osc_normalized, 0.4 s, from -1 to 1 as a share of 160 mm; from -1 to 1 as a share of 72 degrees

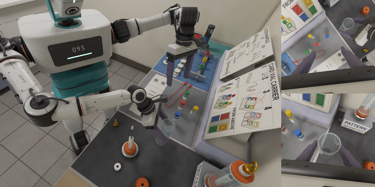R 534 230 903, 47 43 -77, 67 -74 0, 80. L 405 350 1077, 21 0 -98, 0 -100 0, 96. Base. Camera 712 -101 1514, -53 42 -74, 54 84 10

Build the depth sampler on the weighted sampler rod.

[0.000, 0.001, 0.017, 0.000, 0.000, 0.000, 0.19, 0.000, 0.000, 0.000, 0.000, 0.000, 0.000, -0.50, 0.000, 0.000, 0.000]
